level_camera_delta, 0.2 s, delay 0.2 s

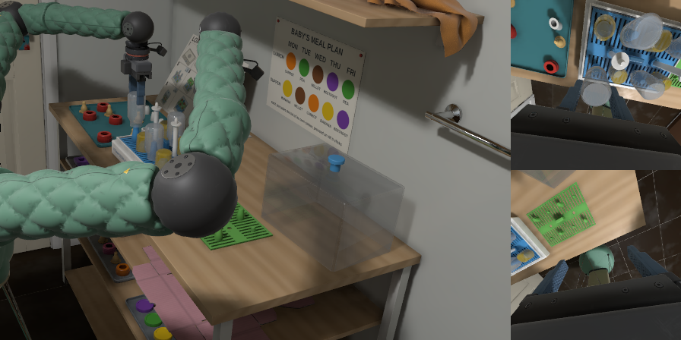R -43 485 1225, 0 100 0, 31 0 -95, 110. L -292 599 1707, 0 100 0, 52 0 -86, 48. Camera 798, 4 42 90, 99 -10 0

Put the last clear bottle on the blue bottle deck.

R500500500 L500526501500500500490
